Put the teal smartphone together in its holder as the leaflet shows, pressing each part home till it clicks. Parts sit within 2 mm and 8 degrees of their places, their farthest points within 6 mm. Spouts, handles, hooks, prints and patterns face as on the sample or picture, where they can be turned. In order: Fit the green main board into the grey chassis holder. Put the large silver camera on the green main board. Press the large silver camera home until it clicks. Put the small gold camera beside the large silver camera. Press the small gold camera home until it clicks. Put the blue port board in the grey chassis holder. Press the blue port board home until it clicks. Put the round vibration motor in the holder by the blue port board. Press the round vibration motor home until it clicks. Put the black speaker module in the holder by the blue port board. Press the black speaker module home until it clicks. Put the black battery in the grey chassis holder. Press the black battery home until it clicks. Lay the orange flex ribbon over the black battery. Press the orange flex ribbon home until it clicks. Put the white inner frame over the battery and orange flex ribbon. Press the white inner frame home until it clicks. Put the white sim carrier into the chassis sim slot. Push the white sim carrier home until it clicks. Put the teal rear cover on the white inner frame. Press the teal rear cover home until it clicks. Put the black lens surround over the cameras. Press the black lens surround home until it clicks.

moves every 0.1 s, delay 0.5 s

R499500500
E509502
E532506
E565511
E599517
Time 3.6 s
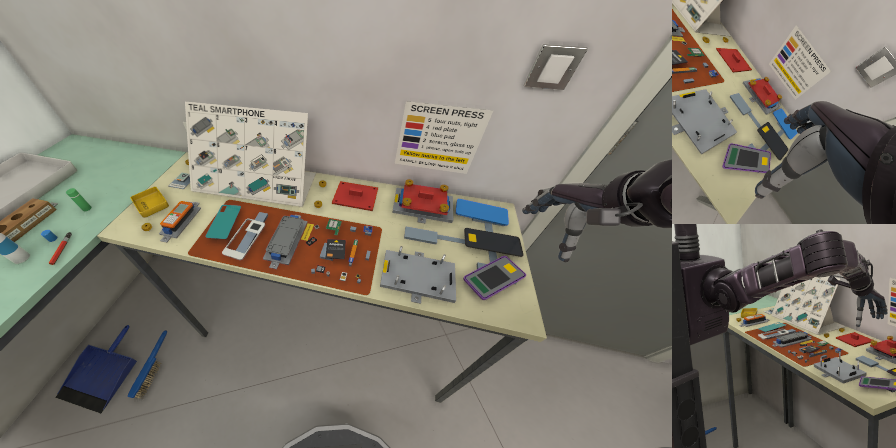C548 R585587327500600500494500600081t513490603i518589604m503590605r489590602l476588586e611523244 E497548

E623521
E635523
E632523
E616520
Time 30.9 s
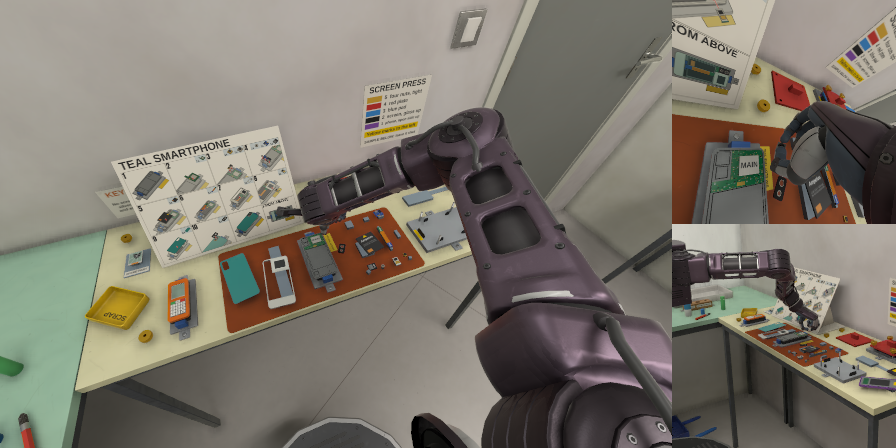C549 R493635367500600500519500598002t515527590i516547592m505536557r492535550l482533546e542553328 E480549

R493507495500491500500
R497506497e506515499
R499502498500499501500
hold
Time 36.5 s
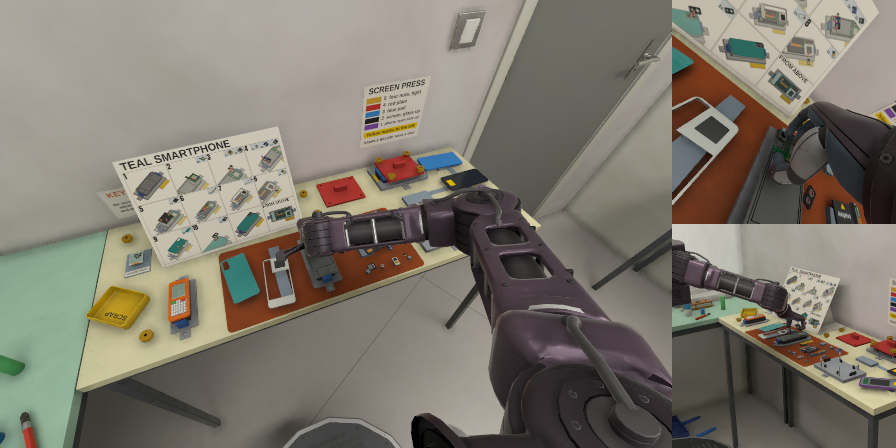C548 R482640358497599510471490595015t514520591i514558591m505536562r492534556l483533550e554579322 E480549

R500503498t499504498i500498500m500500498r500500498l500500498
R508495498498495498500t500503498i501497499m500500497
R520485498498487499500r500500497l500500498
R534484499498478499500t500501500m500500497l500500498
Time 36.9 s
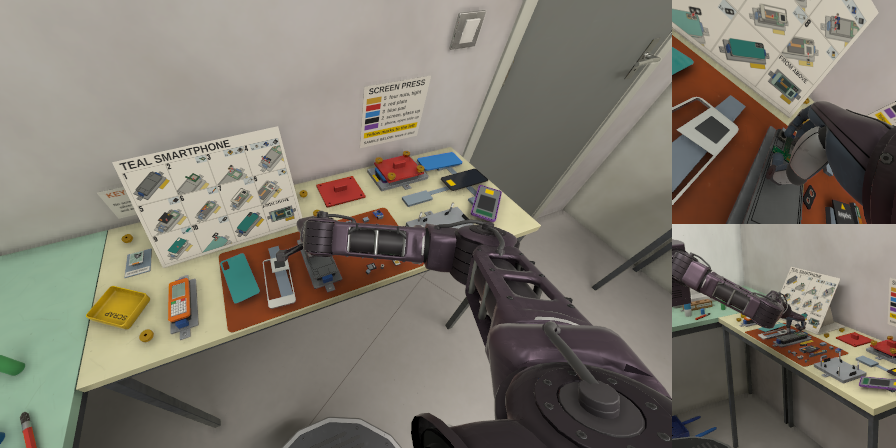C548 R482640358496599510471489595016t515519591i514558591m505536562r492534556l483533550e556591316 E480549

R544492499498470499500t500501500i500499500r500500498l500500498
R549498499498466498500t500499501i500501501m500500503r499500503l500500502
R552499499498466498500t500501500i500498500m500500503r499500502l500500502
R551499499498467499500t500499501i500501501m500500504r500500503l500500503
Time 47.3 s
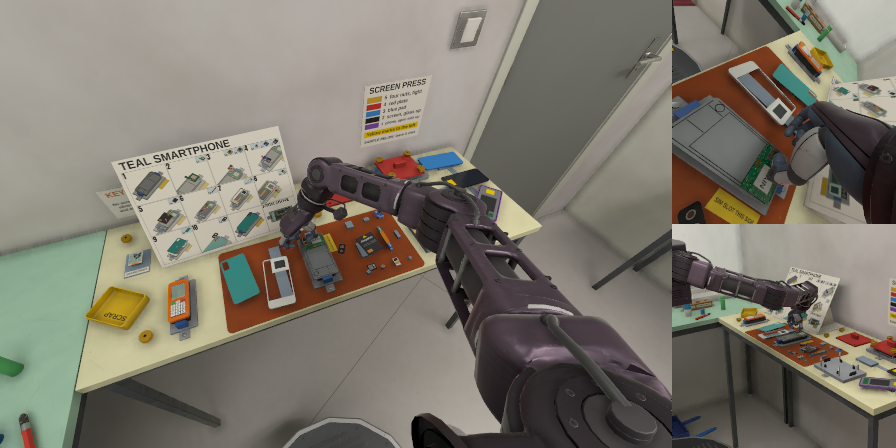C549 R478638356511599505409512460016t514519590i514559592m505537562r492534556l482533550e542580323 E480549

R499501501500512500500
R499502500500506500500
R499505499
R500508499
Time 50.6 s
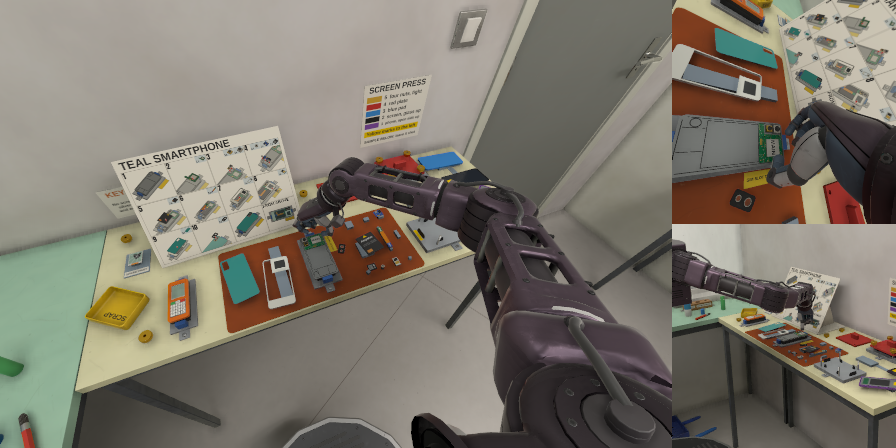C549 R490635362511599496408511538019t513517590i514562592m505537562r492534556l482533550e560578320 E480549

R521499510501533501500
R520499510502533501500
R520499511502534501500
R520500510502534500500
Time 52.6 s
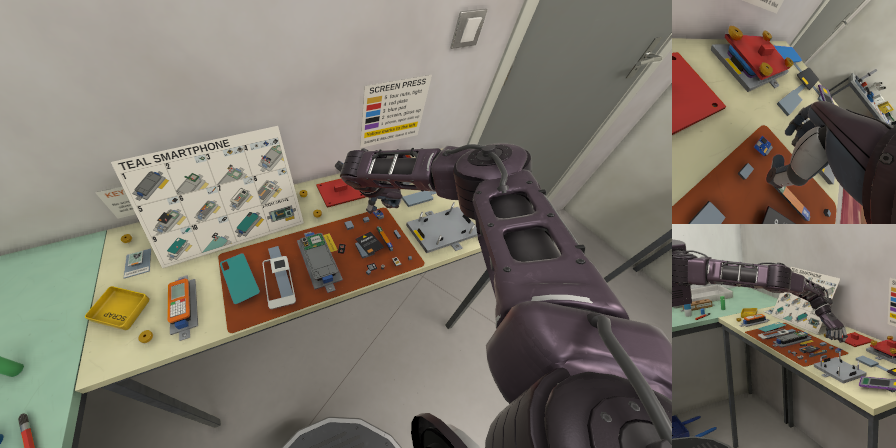C549 R530635384499600500586500551019t513517590i514562592m505537562r492534556l482533550e553563326 E480549

hold
hold
R498505501500501500500
R497511503500502500500e487505502
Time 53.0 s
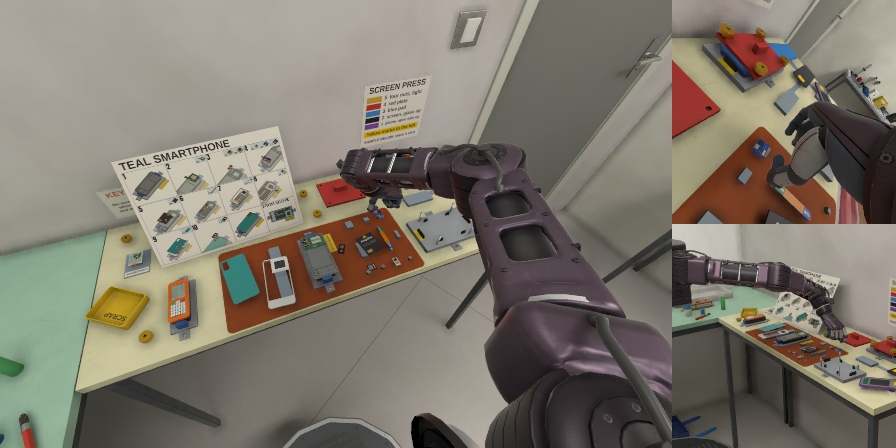C549 R531635385500600500587500549019t513517590i514562592m505537562r492534556l482533550e551563326 E480549

R496516504500502500500e482507503
R496517505500502500500e482511501
R498516503e487513499
R499511501e492509499
hold
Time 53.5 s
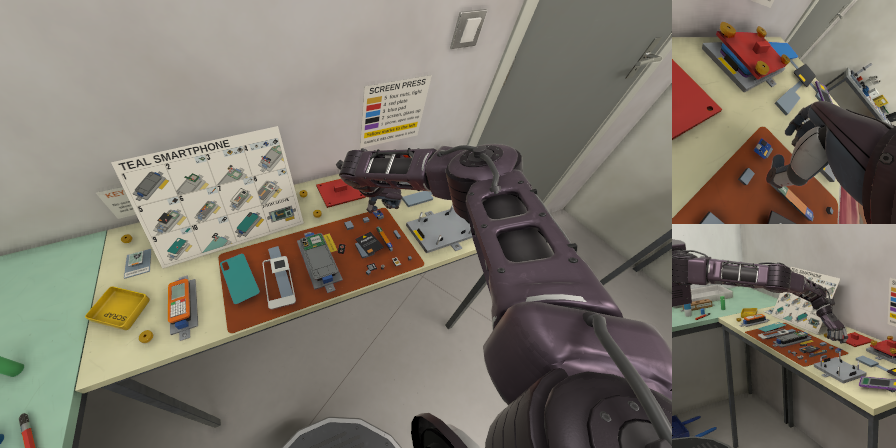C549 R530637385500600500588500547019t513517590i514562592m505537562r492534556l482533550e548564326 E480549

R500501498
hold
R500499499
Rt501505500i501495500
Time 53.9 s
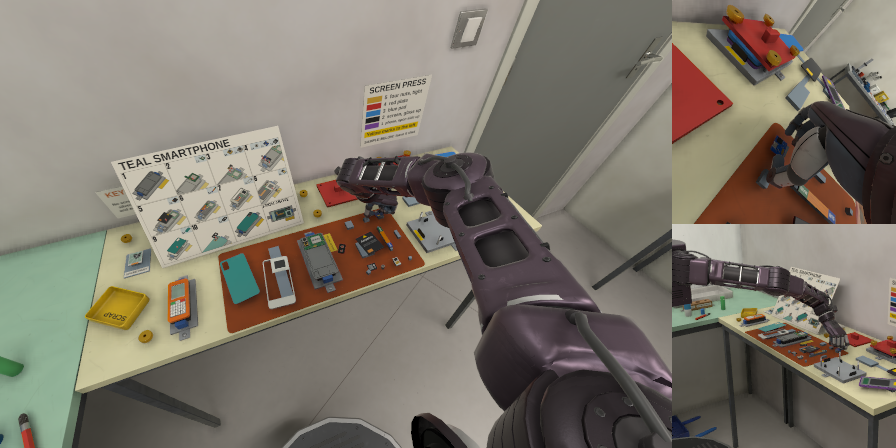C549 R529644387500600499589501546019t513517590i514562592m505537562r492534556l482533550e544568326 E480549

hold
Ri500495500
Ri500495500
Rt500501500i500495500
Rt500501500i501495500
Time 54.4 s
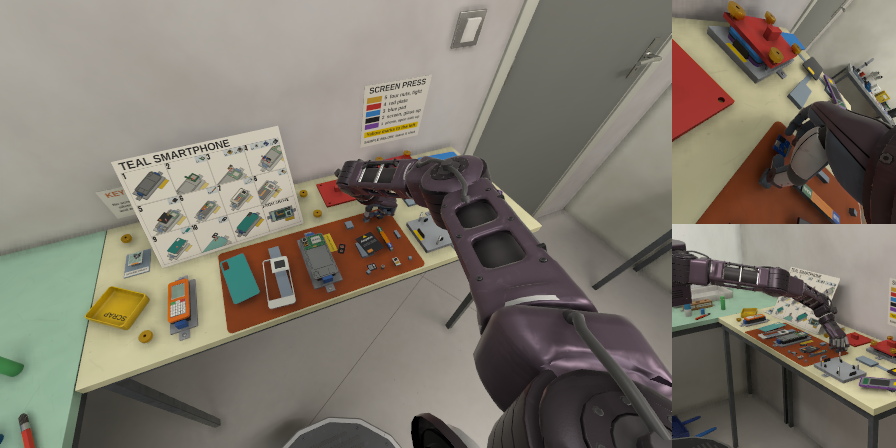C549 R529644387500600500589501546019t513517590i514562592m505537562r492534556l482533550e543569326 E480549

Rt500503500
Rt500500499i500498499
Rt500502499i500497498m500500498r500500498l500501498
Rm500500497l501500498
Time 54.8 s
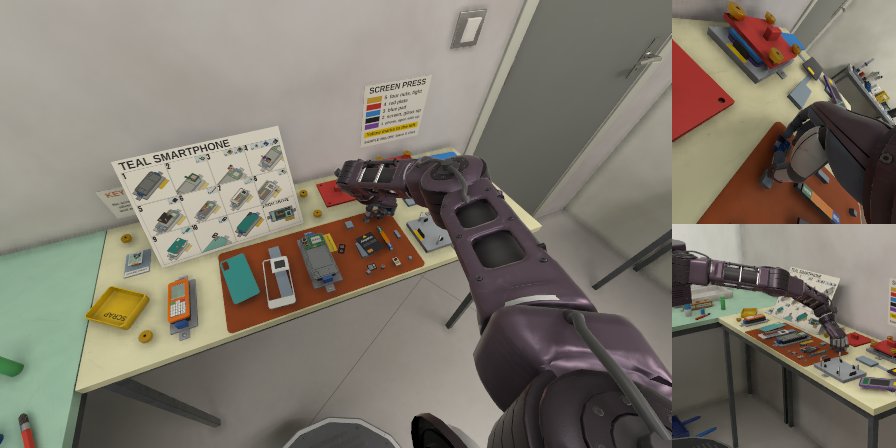C549 R529644387500600500589501546011t514522590i514555592m505537562r492534556l482533550e543569326 E480549

Rt500503499i501496498r500500497
Rm500500497l500500498
Rm500500497r500500498l500500498
Rr500500498
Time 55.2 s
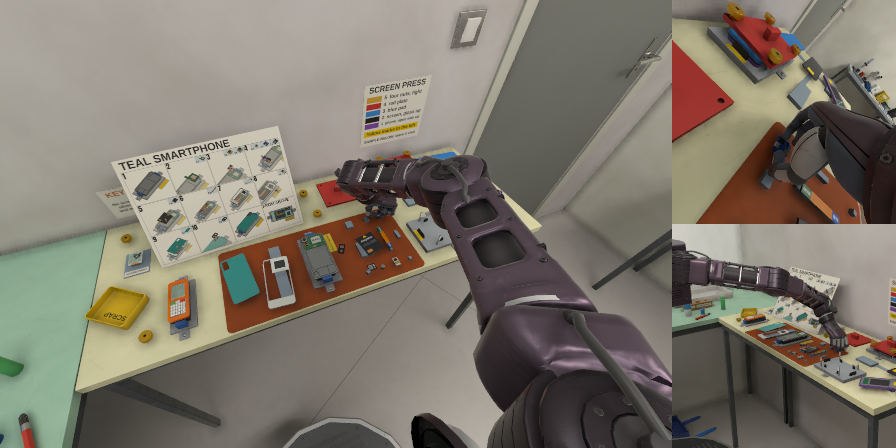C549 R529644387500600500589501546010t514522591i515554592m505537562r492534556l482533550e543569326 E480549

R499496499501500499500
R499490499e502491501
R499481498500498500500e506482503
R498476496500495500500r500501499l500501499e512478502
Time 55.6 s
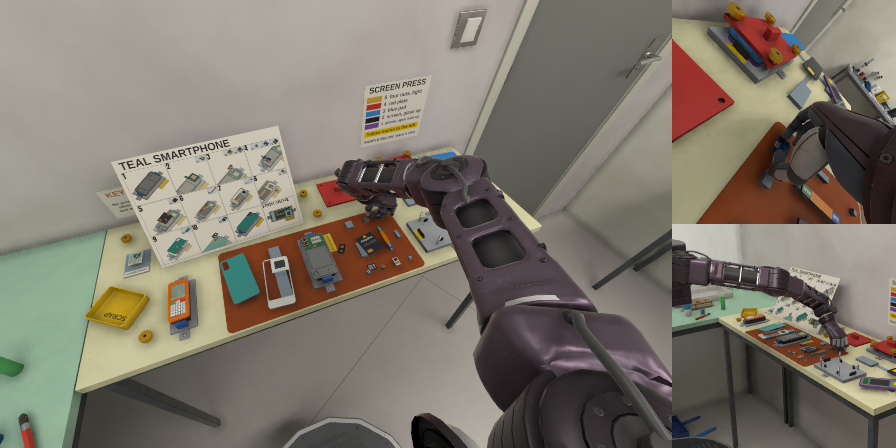C549 R529644387500600500589501546010t514523590i515554592m505537559r492534553l482533548e543569326 E480549

R493480490500485500500e520479500
R488488485500474500500e526480497
R486495481500468500500e528486495
R485498480500466500500e529494493
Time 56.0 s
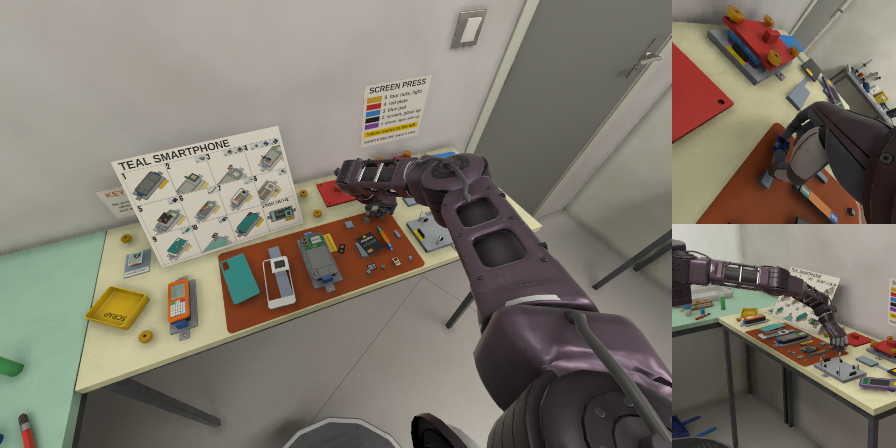C549 R529643387500600500589499546010t514523591i515554592m505537557r492534551l482533546e543567326 E480549

R485499480500466500500e526496493
R485499479499465500500
R485499479499466500500
R485499480500466500500
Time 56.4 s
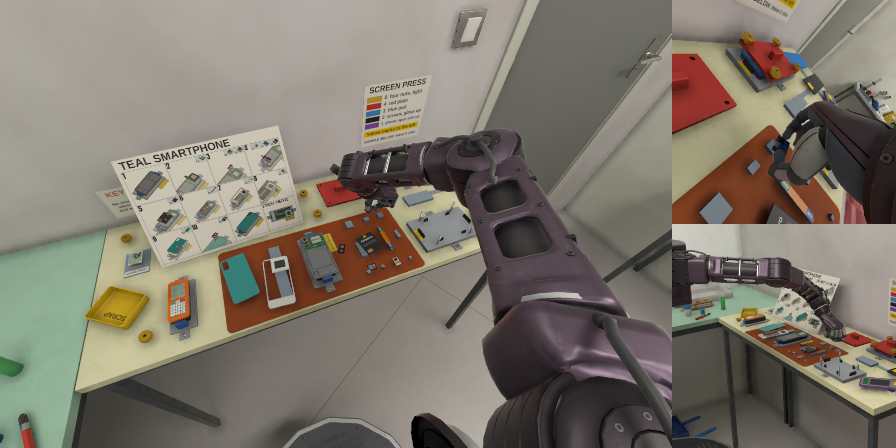C549 R526635383500600501573499568010t514523591i515554592m505537557r492534550l482534545e554557326 E480549

R485500480500466500500e522503490
R485500480500466500500e521504490
R485500480500466500500
R484500480499465500500
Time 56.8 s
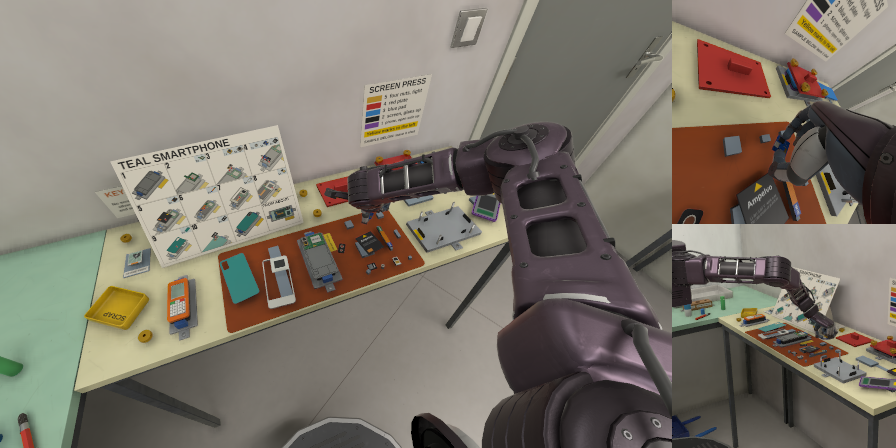C549 R520634374500600500531500595010t514523591i515554592m505537557r492534550l482534545e564554323 E480549

R485499481499466500500e511499494
R485500480500466500500e509501495
R485500480500466500500e504499498
R485500480499466500500e499494501
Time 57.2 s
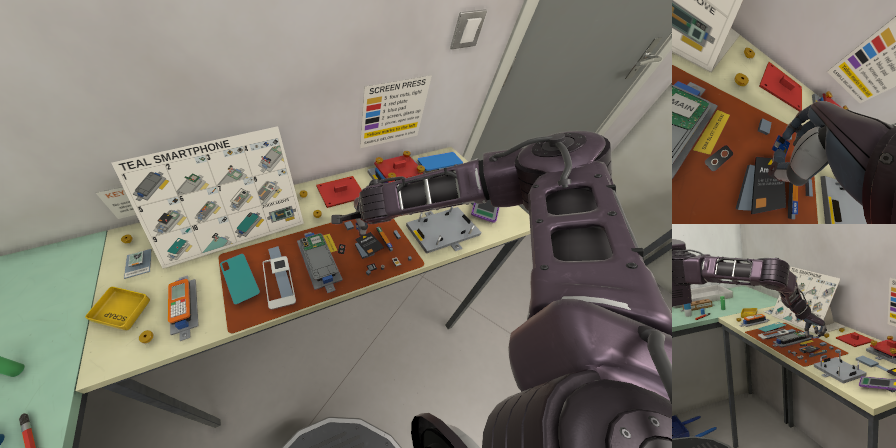C549 R514635367501600501488500599010t514523591i515554592m505537557r492534550l482534545e570556320 E480549

R486500481499466500500e494492504
R486499482500467500500e491491506
R487500483501469500500e493500504
R487500483500470500500e496511502
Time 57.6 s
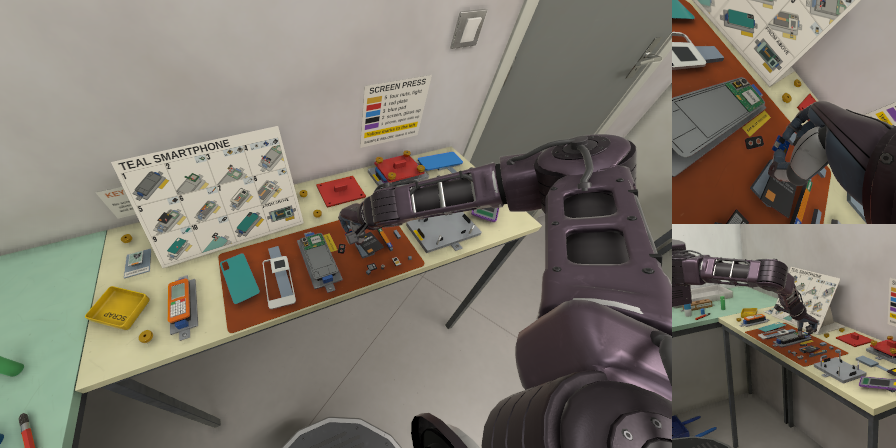C549 R507635358501600500436500577010t514523591i515554592m505537557r492534550l482534545e574555318 E480549

R486500481500469500500
R484499479500466500500
R485499480500467500500
R486500482499469500500
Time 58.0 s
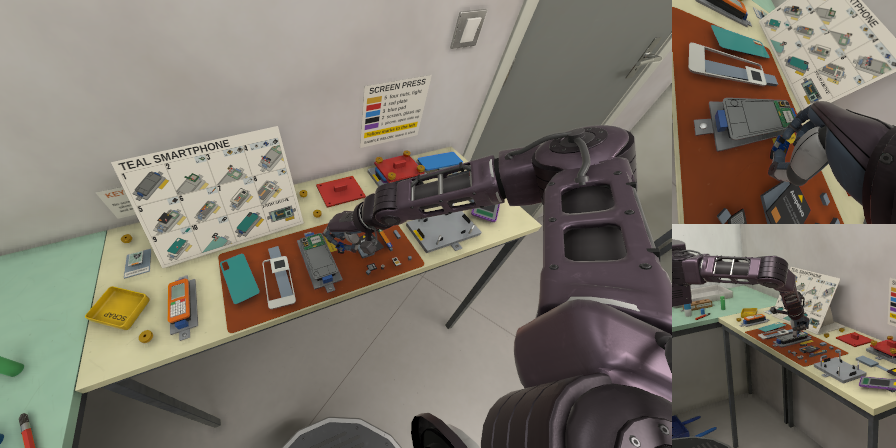C549 R501635351501600500408500539010t514523591i515554592m505537557r492534550l482534545e572553320 E480549

R490504486500476500500
R494508491500485500500
R497508495500493500500
hold
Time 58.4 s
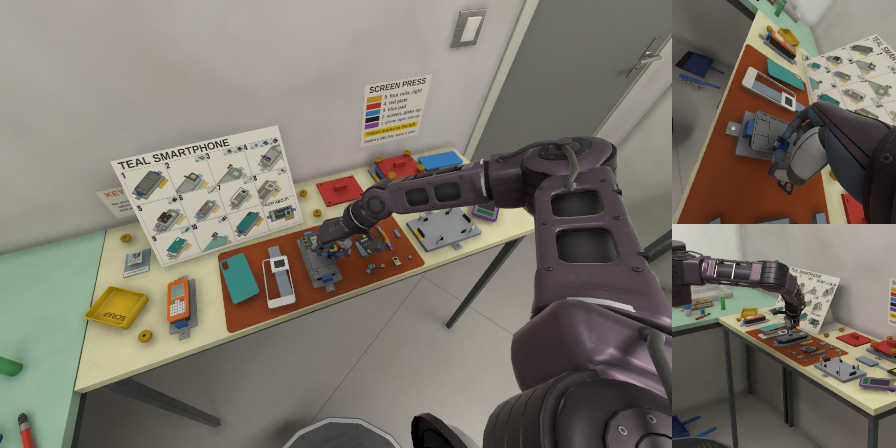C549 R496635344501600501400501500010t514523591i515554592m505537557r492534550l482534545e570558320 E480549

hold
hold
hold
hold
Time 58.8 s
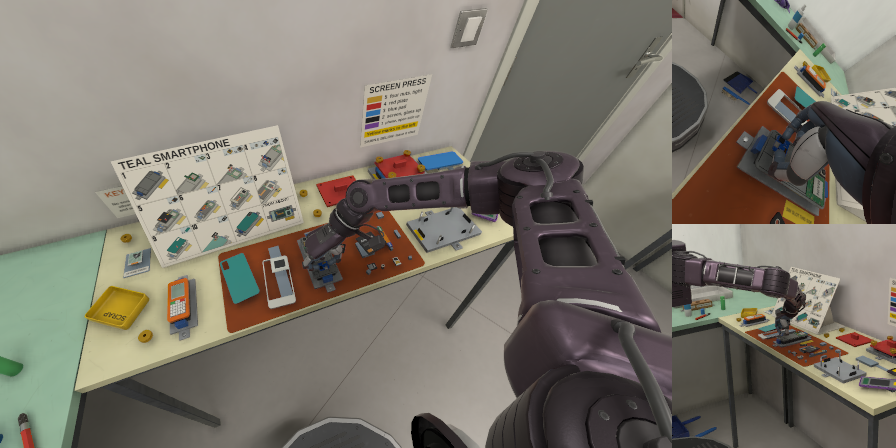C549 R492636339500600500406500466010t514523591i515554592m505537557r492534550l482534545e566564322 E480549

R499502499500499500500
R499505499500498500500
R500506499
R500505499
R500503499
Rt500501500i500497499
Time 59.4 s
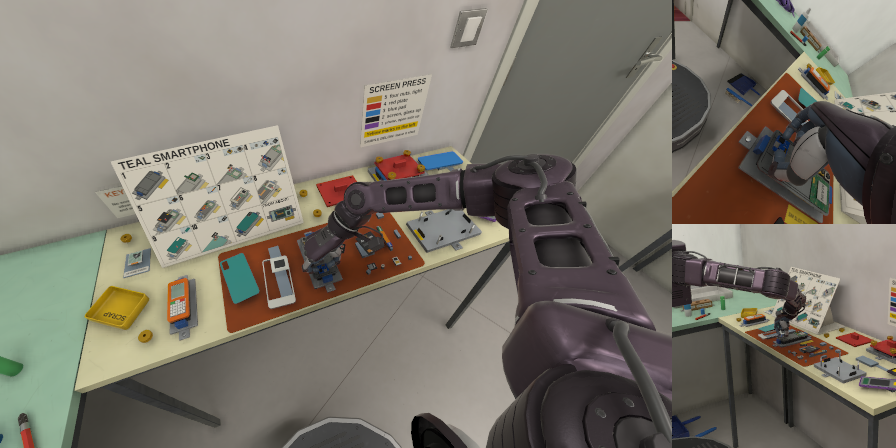C549 R492637338500600500407500464010t514523591i515554592m505537557r492534550l482534545e565564322 E480549

hold
hold
Ri500498500
Ri501500500
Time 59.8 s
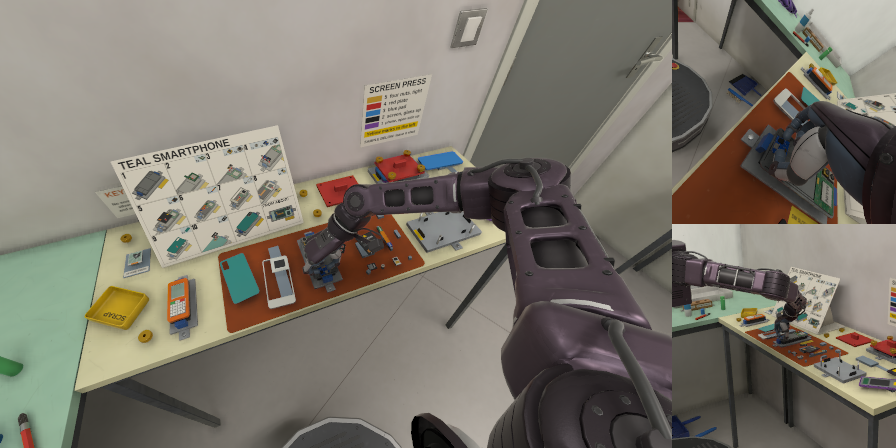C549 R492640338500600500407500462007t514524590i515552591m505537557r492534550l482534545e564566322 E480549

Rt500497500i500502500
Rt500495500i500504500
Rt499491501i498509500m500500501r500500501l500500501
R499500499t499491501i498510500m500500503r500499502l500500502
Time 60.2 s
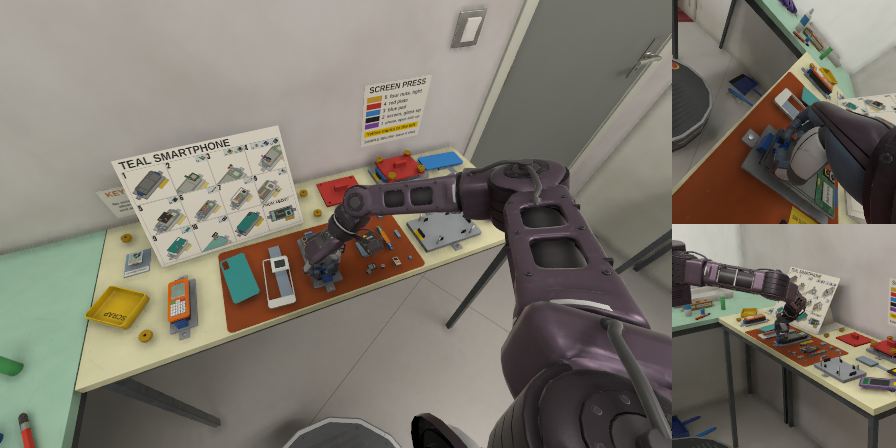C549 R492640338500600500407500462007t514525589i515552591m505537557r492534550l482534545e564566322 E480549

Rt499495501i498509501m500500504r500499504
Rt500500501i499506501m500500504l500500502
Rt500502500
Rr500500502l500499503
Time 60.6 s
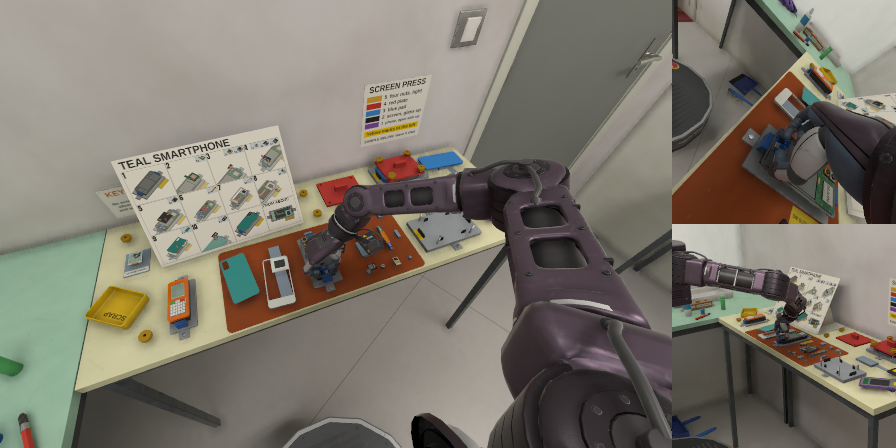C549 R492640338500600500407500462010t514522589i515554591m505537557r492534550l482534545e564566322 E480549

R499498499m500500501e499496501
R500495499
R499493499i499500501
R500492499i500497500
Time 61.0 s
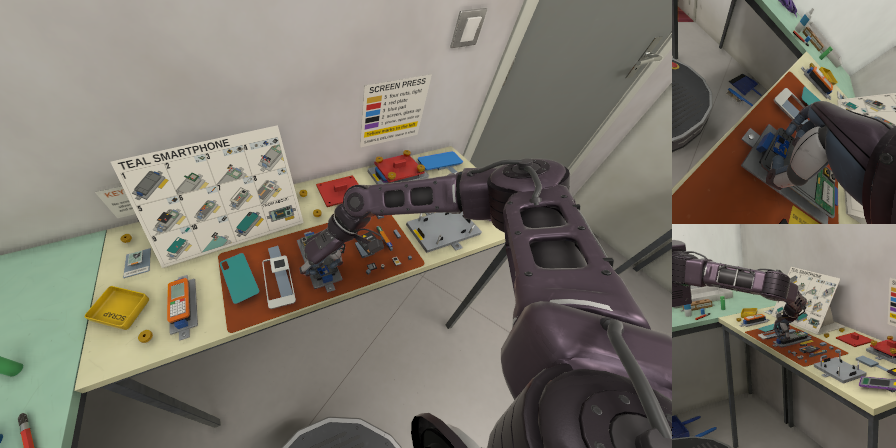C549 R492640338500600500407500462020t513517591i514562590m505537561r492533554l482534548e564566322 E480549

R500493500
hold
R499499499
Ri500499500
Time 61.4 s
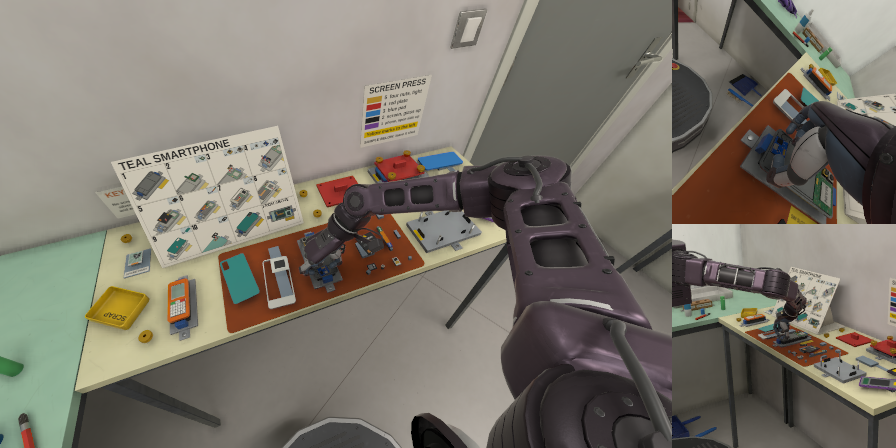C549 R492639338500600500407500462020t513518590i513565592m505537562r492533556l482533550e564565322 E480549

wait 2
R503500502500497502500
R507502505499495504500
R510504507498494505500
R510505507497494505500
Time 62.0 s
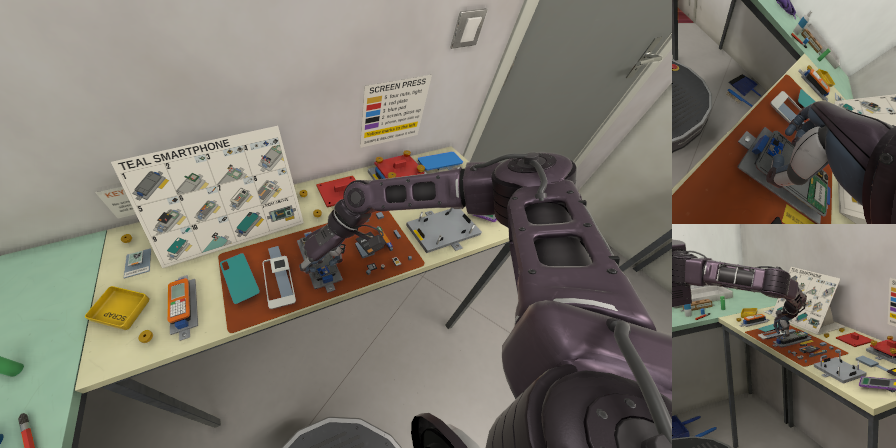C549 R492637338500600500407500463019t513518590i514561592m505537562r492533556l482533550e565564322 E480549

R506506504
R502506501
R499504499
R499502499500501500500
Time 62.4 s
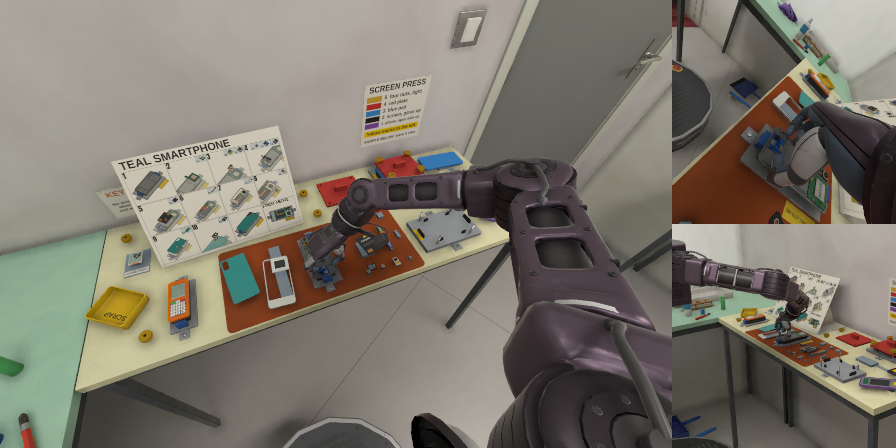C549 R495638340496600498410495457018t513518590i514561592m505537562r492533556l482533550e566567321 E480549

R501501498500510500500
R502501497500518500500i500501501
R502501497501514500500e510494497
R500502498
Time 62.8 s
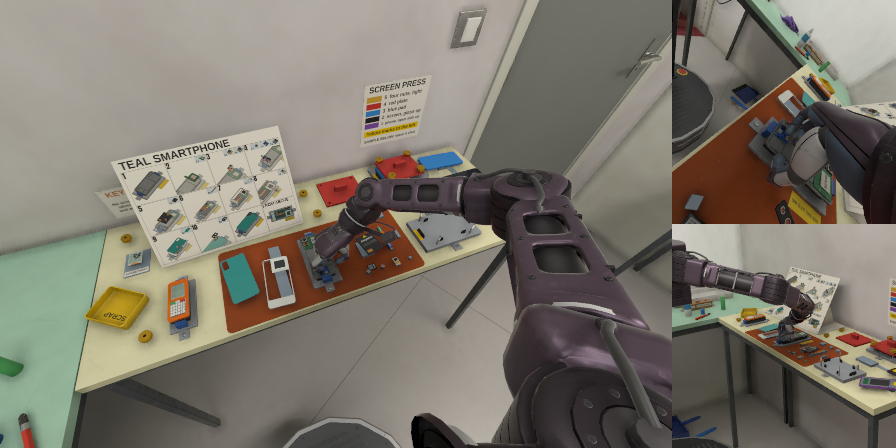C549 R496640341493600496411492454018t513518590i514561591m505537562r492533556l482533550e566570320 E480549

R499505499
R499508499i499502501
R500511499
R501513499i499503503
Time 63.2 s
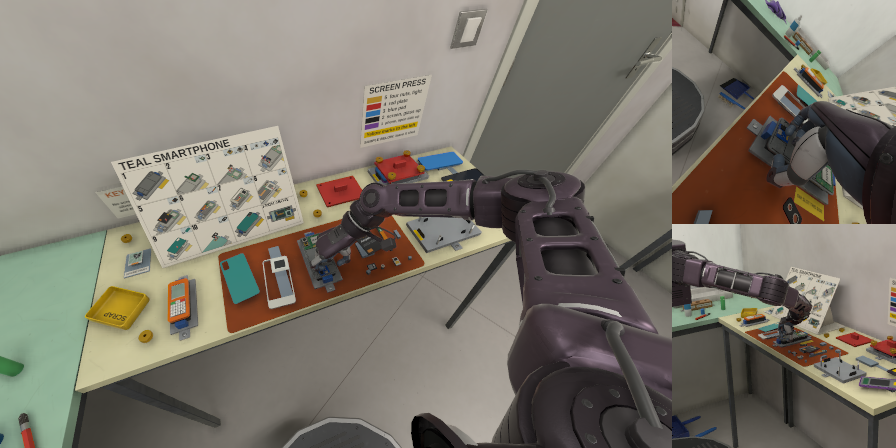C549 R497640341492600497405492469018t513518590i514560591m505537562r492533556l482533550e569569319 E480549

R501512499i499503505
Ri498504507
hold
Ri498505508
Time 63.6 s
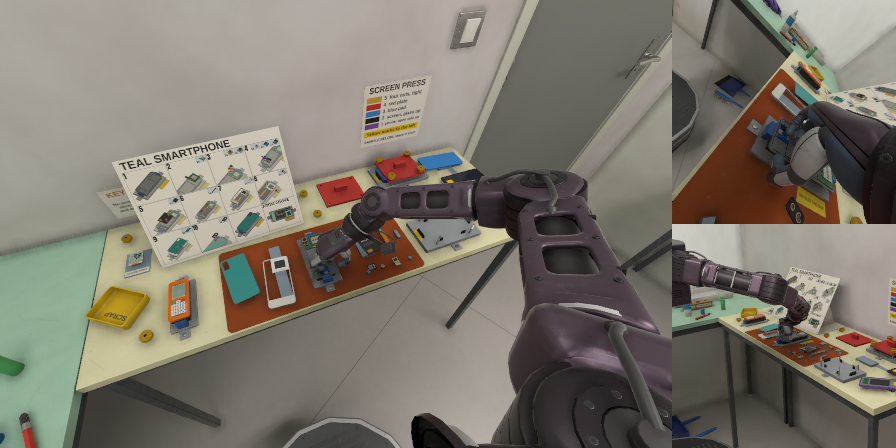C548 R496641341491600498405491471018t513518590i514560589m505537562r492533556l482533550e569568319 E480549

Ri498506509
R502513499i498507509
R502515499
R502517499i498508509
R502518499
hold
R502518499
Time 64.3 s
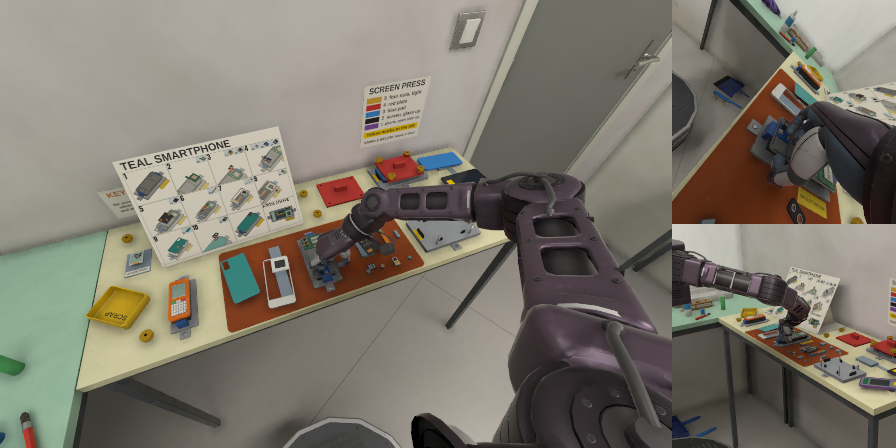C548 R496641342490600498405490471017t513518590i514559588m505537562r492533556l482533550e569570320 E480549

hold
Rt501500501
Ri498509509
hold
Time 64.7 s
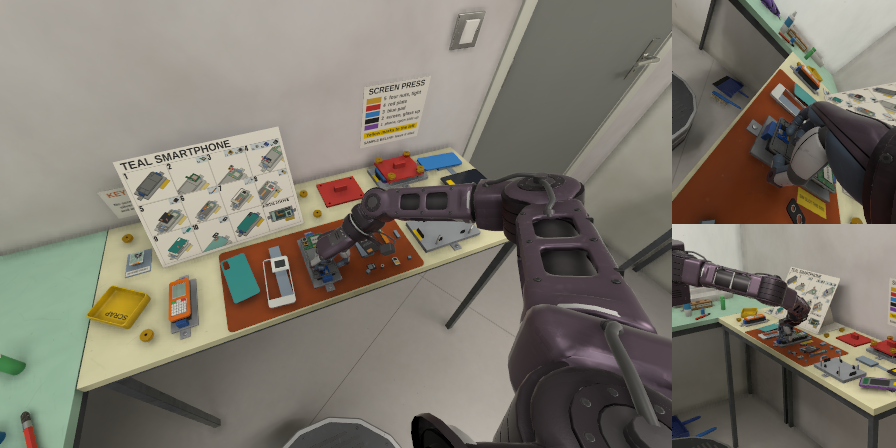C548 R496641342489599498405489471017t513518590i515559588m505537562r492533556l482533550e569570320 E480549

hold
R502514499i498510509
R502509499
R502503499500500497500t500500499
R501497499
R500494499i498509505
R498493499
R498495499i499501499
R500497499i501494496
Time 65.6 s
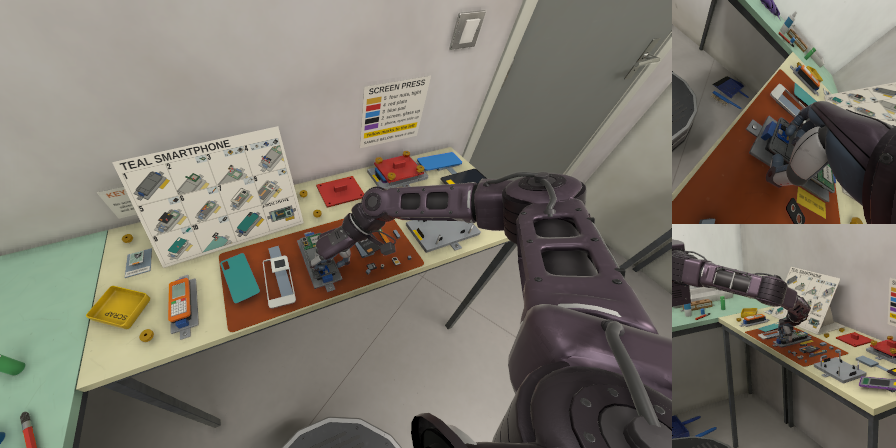C548 R496641342490599498405490471018t514518591i514559590m505537562r492533556l482533550e569569319 E480549

R500499499i502493495
hold
R499499499t500504500i501493498
R502496500t500507501
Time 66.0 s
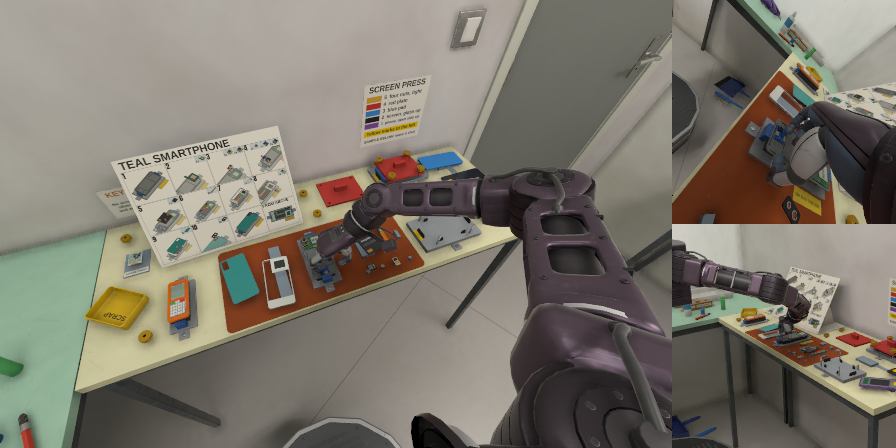C549 R497638341492600498405491471022t514518590i512568597m505537562r492533556l482533550e571567318 E480549

R506492500500500499500t500507500i500495500
R517492502500499498500t500501500i500496500
R530495504501497497500t500500499e516493492
R540497507501497497500t501500500i500498500e519493490
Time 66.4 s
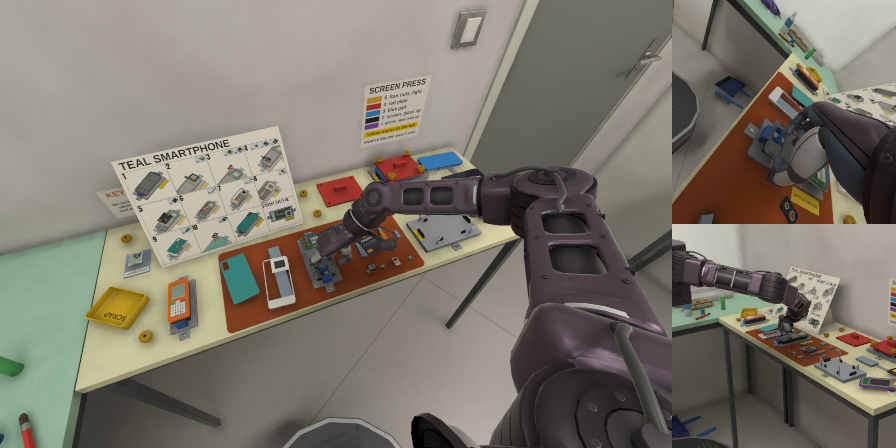C549 R497638341492600498405492471019t514517590i514562592m505537562r492533556l482533550e571567319 E480549

R545498508501497497500t500499500e520494488
R543499507501497497500t500501499i500497499m500500498r499501498l501500499
R537499505501497497500t500501500i500499500m499500500r499500500l501500500
R526500504501498497500t500502499i500498499m500500499r500500499l500500499
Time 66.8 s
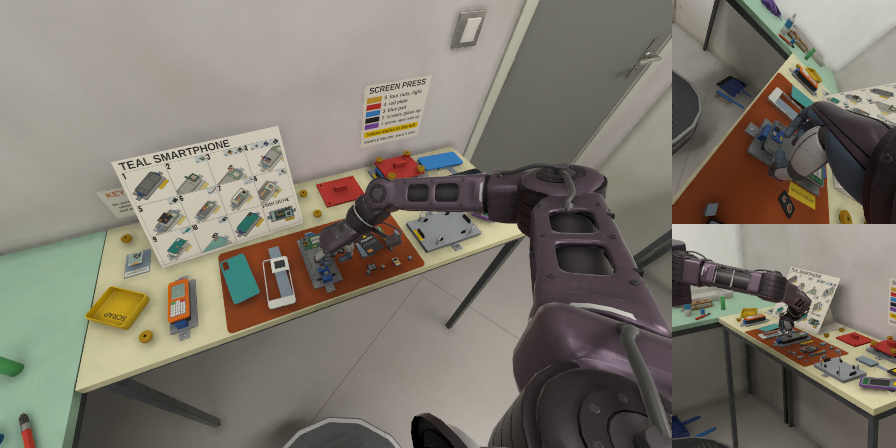C549 R500635341494600498405493470010t514524590i514556591m505537562r492533556l482533550e573565318 E480549

R516500502t500503500i500498500m500500498r500500498l500500498
R507500501t500501501i500501501m500500501r500500501l500500501
Rt500500501r500500501l500500501
hold
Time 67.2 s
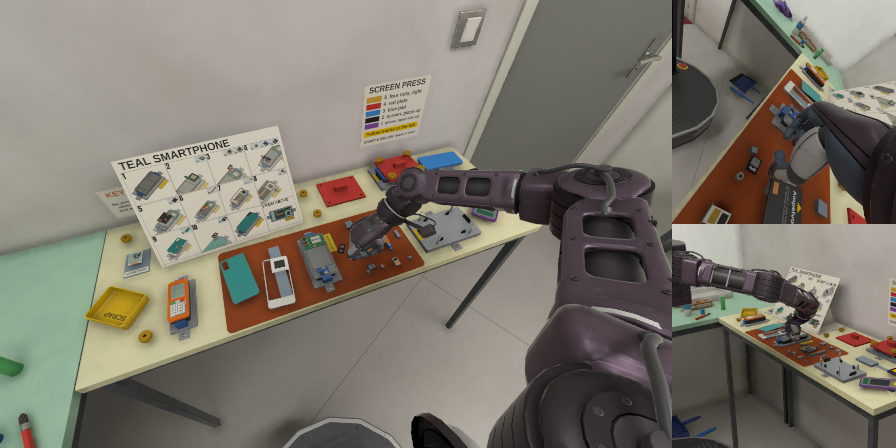C549 R518634345497600499406497466010t514523590i515554591m505537562r492534555l482533550e581563313 E480549

Ri500501500
hold
hold
hold
